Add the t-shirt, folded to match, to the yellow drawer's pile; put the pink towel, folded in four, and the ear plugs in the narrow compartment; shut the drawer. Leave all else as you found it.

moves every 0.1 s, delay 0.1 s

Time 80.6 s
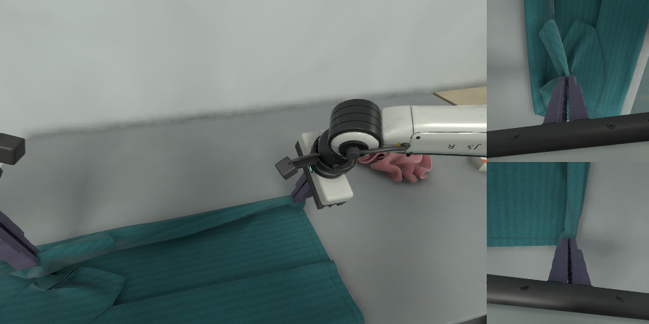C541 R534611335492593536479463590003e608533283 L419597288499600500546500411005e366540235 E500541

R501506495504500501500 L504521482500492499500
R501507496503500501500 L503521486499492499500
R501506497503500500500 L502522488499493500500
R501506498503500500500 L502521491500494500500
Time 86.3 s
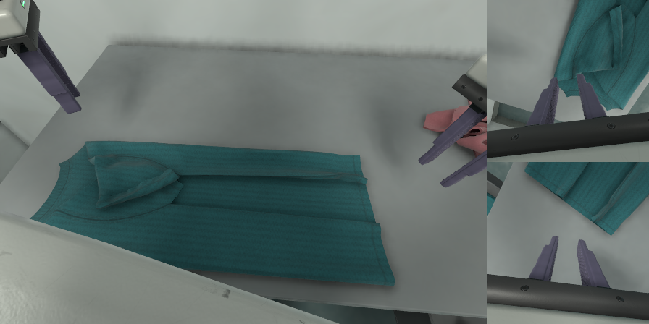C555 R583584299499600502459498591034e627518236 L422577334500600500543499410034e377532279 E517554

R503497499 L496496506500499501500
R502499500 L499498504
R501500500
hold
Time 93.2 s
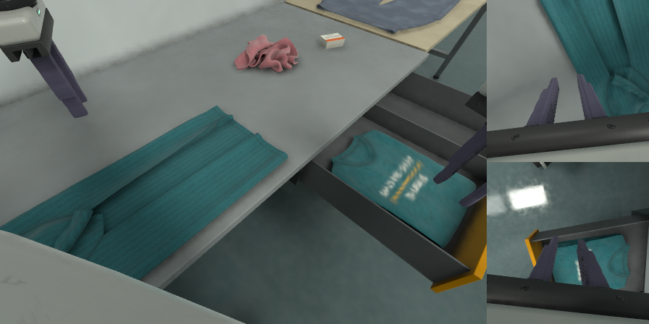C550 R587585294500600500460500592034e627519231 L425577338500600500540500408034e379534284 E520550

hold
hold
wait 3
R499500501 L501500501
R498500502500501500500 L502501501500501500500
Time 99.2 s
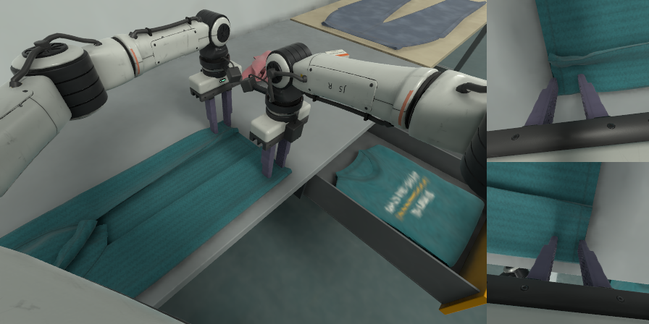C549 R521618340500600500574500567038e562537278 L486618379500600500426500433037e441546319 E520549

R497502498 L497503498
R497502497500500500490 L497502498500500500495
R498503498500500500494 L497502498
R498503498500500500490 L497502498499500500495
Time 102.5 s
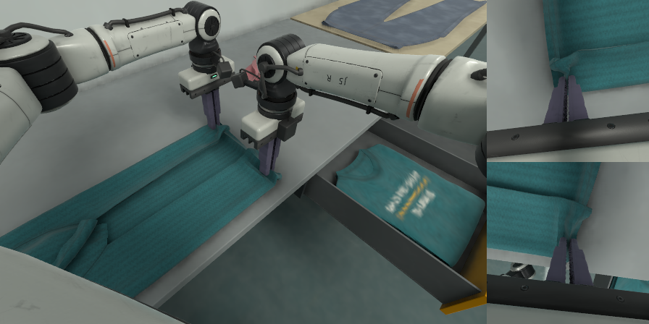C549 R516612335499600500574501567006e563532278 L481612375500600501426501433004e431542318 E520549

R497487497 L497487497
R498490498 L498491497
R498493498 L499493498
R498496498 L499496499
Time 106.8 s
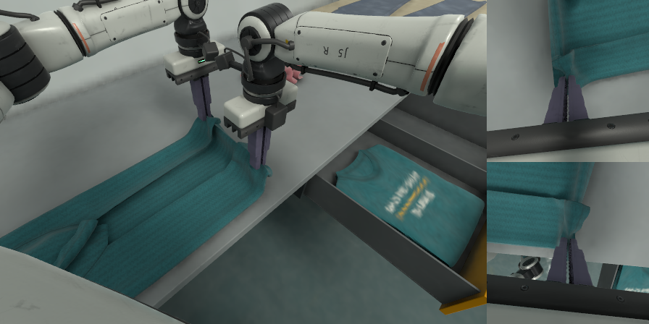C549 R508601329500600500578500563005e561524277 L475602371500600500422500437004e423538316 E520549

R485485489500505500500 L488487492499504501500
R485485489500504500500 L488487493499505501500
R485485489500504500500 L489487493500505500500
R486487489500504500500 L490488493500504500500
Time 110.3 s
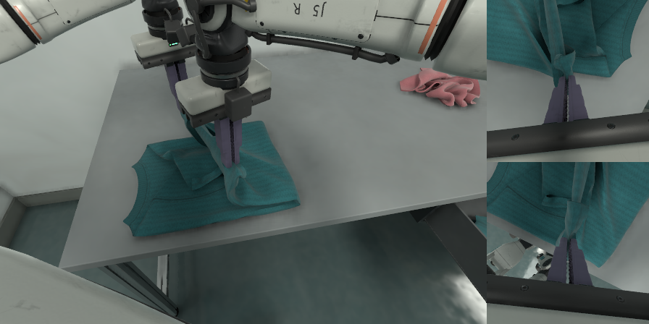C549 R496589320500600500585500553005e556517275 L467591365500600500415500447004e414535313 E520549

R499500500
R498501499500500501500 L499501500
R495502498500501502500 L498502499500501500500
R492503496500502503500 L497503498500503500500
R487505494500504505500 L494505497500504500500
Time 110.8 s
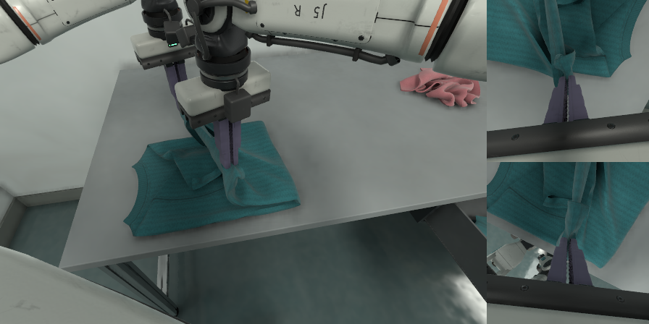C549 R495590320498600500585501552005e556517275 L466592365500600500414500448004e413535312 E520549

R483506493500505507500 L492507497500504500500
R479508491500506508500 L491508497500505500500
R477509490500506509500 L491509496500506500500
R476509490500507510500 L490509495500507500500
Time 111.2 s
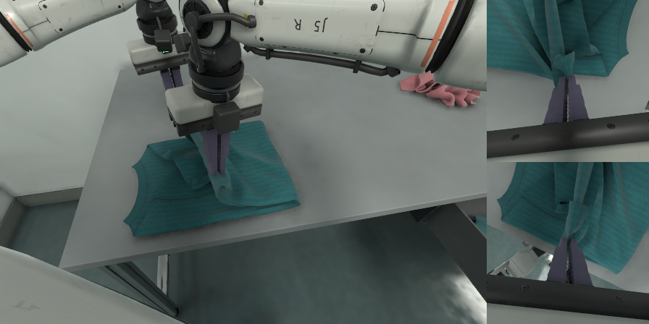C549 R487593316488599501589510545005e558519276 L463595364500600500411500455004e409537311 E520549

R476509490501507510500 L490509495500507500500
R477509490501506509500 L490509496500506500500
R478510491500506509500 L490510496500506499500
R480511492499506509500 L490510496500506498500
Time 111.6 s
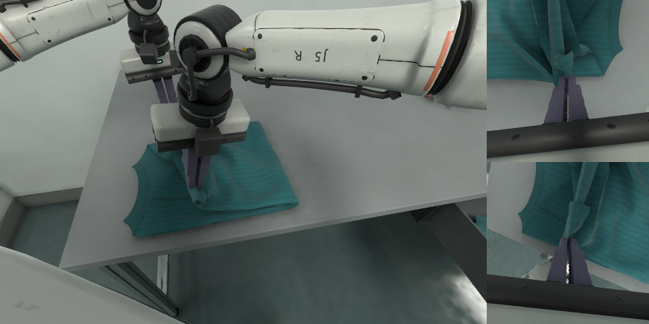C549 R476597312475597504590522537005e561522276 L458599362501600501407501464004e404539308 E520549

R482512493499505508500 L491511497500505496500
R484512494500504506490 L492512497501504495500
R485513495500504506500 L492512497502504495500
R486513494499504506500 L492511497502504494500
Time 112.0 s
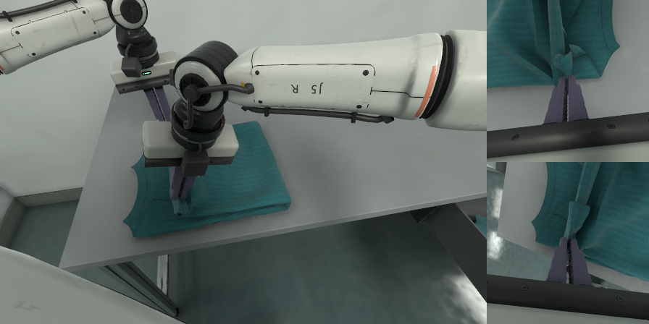C549 R469602309465593505590532530005e561526277 L454604360507600502405507471004e398541304 E520549

R487514495499503505500 L493511497501504493500
R486514495500503505500 L493512497501504494500
R486513495500503506500 L493512497502504494500
R488512495499503505500 L493511497502503494500
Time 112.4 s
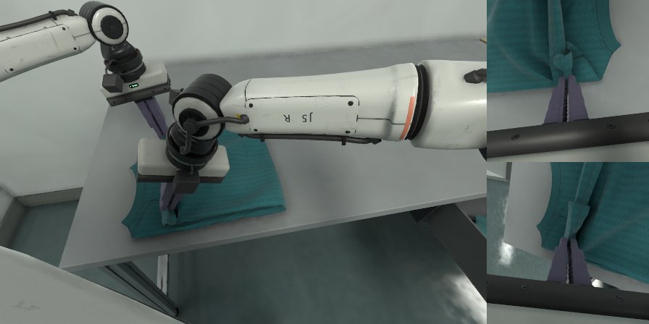C549 R463608307458590507588540525004e560531278 L451609359516599503404516477004e391543298 E520549

R490510496499503504500 L494509498501502495500
R492508498500502503500 L495507499501502496500
R495506498500501503500 L497505499501502497500
R497504498 L498503499
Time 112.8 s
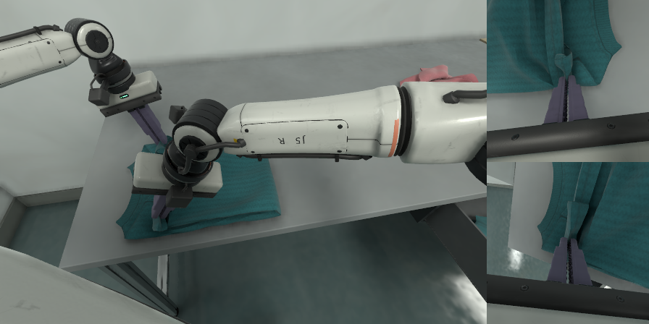C549 R459612306453588508587544522004e560533278 L449613358523597505405524481004e388544295 E520549

R498502499500501501500
hold
hold
hold
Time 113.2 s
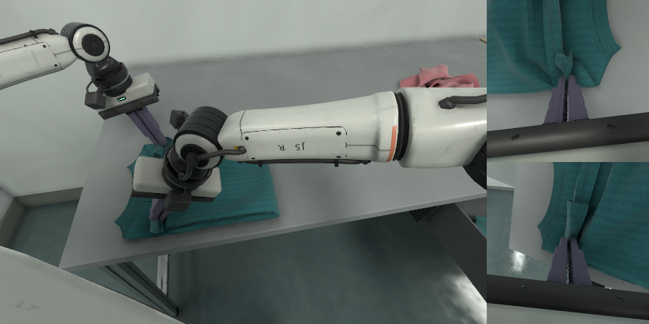C549 R458613305452587508586546521004e560533278 L448613358524597505405524482004e388544294 E520549

hold
L499500500
L498499500500500499500
L497497500500500498500
L495496500500500497500
L494495500501500497500
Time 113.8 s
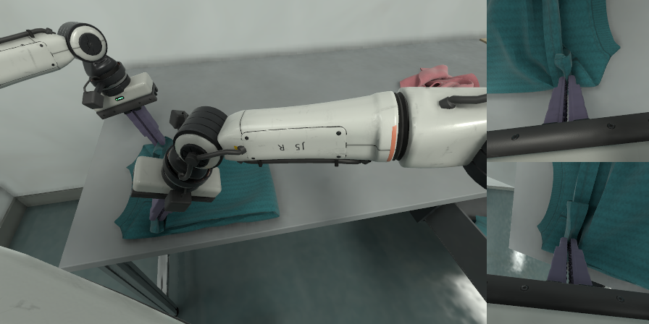C549 R458613305452587508586546521004e560533278 L448612358526597505405526482004e386544293 E520549

L493496500501500496500
L493497500501500495500
L492500500501500495500
L492503499501500495500
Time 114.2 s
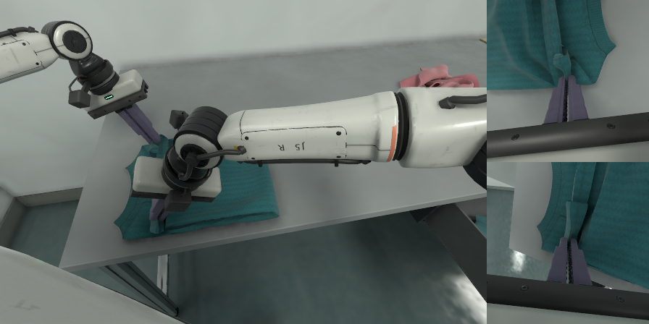C549 R458613305452587508586546521004e560533278 L444611358532595506407532482004e383544289 E520549

L493505500501500495500
L494506500501500495500
L495505500501500496500
L497504500
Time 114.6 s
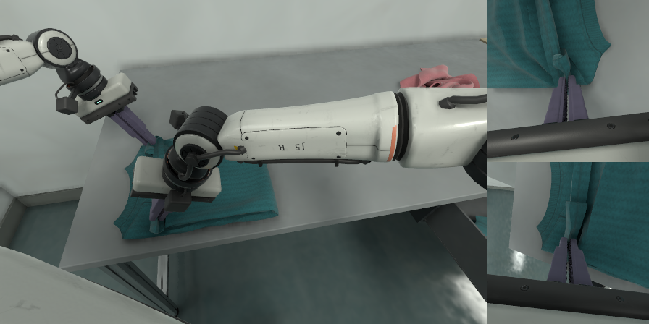C549 R458613305452587508586546521004e560533278 L442613357538592508410539482004e381544286 E520549

L498502500500500499500
hold
L499501500
hold
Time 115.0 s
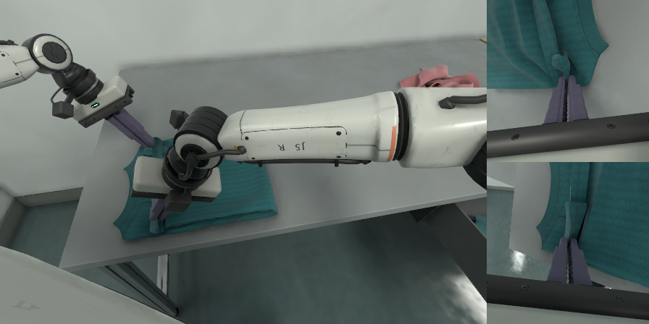C549 R458613305452587508586546521004e560533278 L441614357540591508410541483004e380544286 E520549

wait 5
R499500500500500500510 L499500501500500500510
R499499500500500500505 L499499501500500500506
R499499500499500500513 L500499500500500500513
R499499500 L500499500
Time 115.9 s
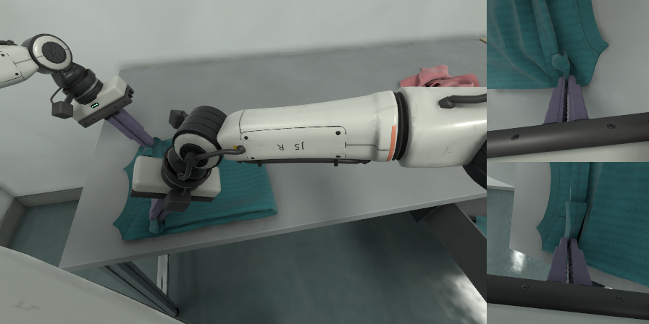C549 R458613305452587508587546521014e559534278 L441614357540591508410541483014e380544286 E520549

R499498500500500500511 L499498500500500500512
R499496500 L498497500
R499495500500500500504 L497497499500500501509
R498494500500500501500 L496495499500500503500
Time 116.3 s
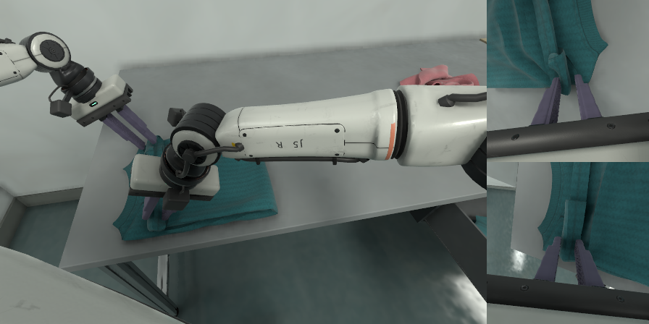C549 R458611305452587508587546521029e559533278 L440613357540591508410540482030e380543285 E520549

R498491500500500501503 L494492499499500504503
R499488500500500501500 L491490498499500505500
R499487500500500501503 L490489498499500506503
R501486500 L492487499499500507500
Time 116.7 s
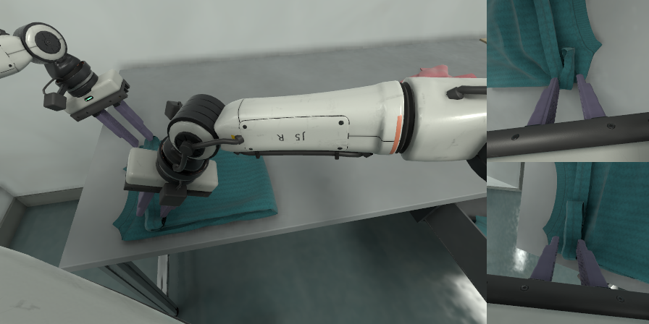C549 R457606305451587508586547521035e560531278 L436608357532594507407533482036e380542285 E520549

R504485501500500499500 L495486499498500507500
R510484501500500497500 L501484500498500508500
R516484502499500495505 L507483501498500508505
R523483503499500493500 L514481503498501509500e515493520
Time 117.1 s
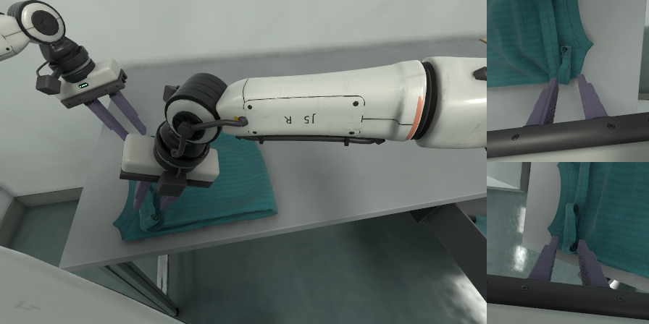C549 R460600305453588508587544521040e562526277 L436603357523597505405523481041e383541290 E520549

R527483503499500492500 L518481505498500509500
R531484503498500491500 L522480505499500509500
R532484504498500490505 L523481504499500509504
R532484505498500490500 L525482504498500508500
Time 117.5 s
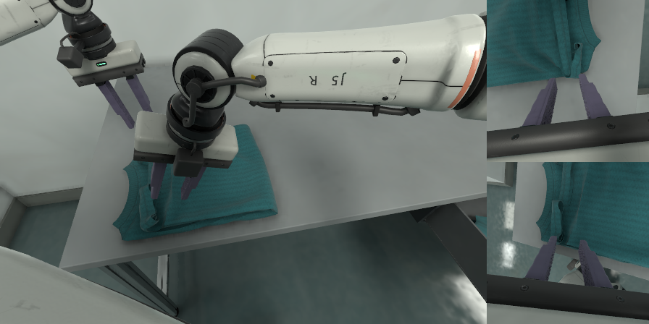C549 R472593307465593506592534520045e566519275 L444594358510600502402510481045e393538300 E520549

R533486505498500491500 L526484505498500506500
R534489506498500492500 L528487505499500504500
R534491507499500492500 L529490504500500503500
R534492507499500493500 L530492504
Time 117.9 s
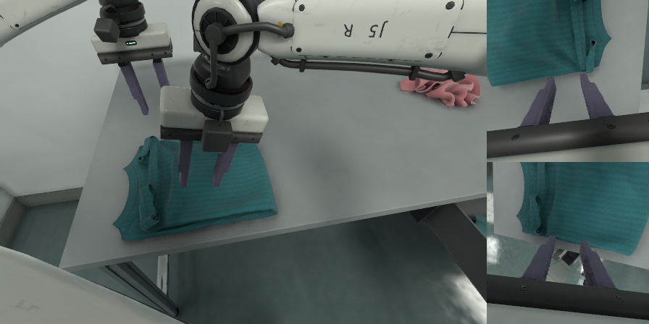C549 R487587309477597504596522519045e570514273 L456587360501600500402501481045e405536309 E520549

R535493508499500493500 L531493504
R535494508499500493500 L532493504500500500500
R535495508499500493500 L532493504
R535494508499500493500 L532494504
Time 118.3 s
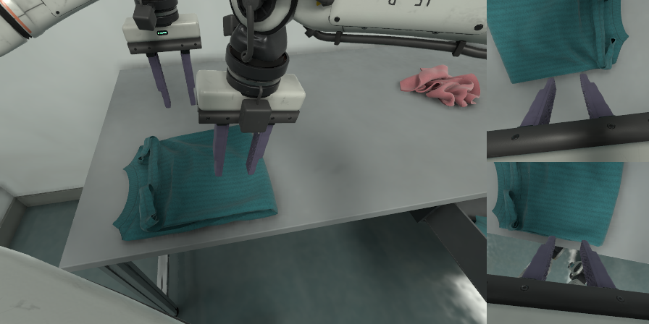C549 R502584313487599502597512519045e575512271 L470584362500600500402500481045e417534314 E520549

R534494509499500494500 L531494504e526492508
R531494508499500494500 L528495503
R528495506499500494500 L525495503
R521497505499500496500 L519496502
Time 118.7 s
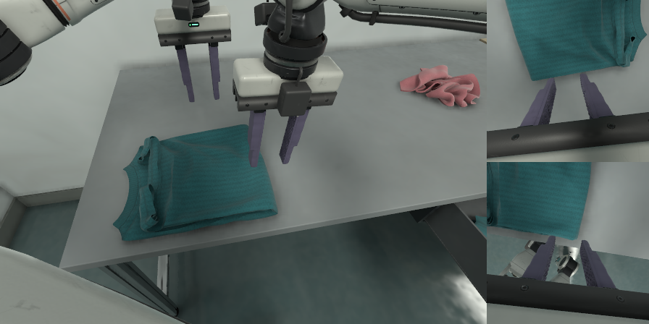C549 R516582316496600501598504519045e579510270 L483582364500600500402500481045e428531317 E520549

R515498504499500497500 L514497502
R508499502 L508499501
R503499501 L503499501
hold
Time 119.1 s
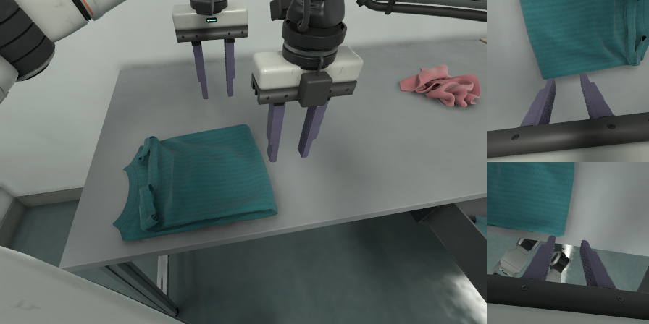C549 R522581318500600500598501519045e580510269 L488581364500600500402500481045e432531318 E520549

hold
hold
L501501500
R499502499 L501503500
R498505499500500501500 L503506500500500501500
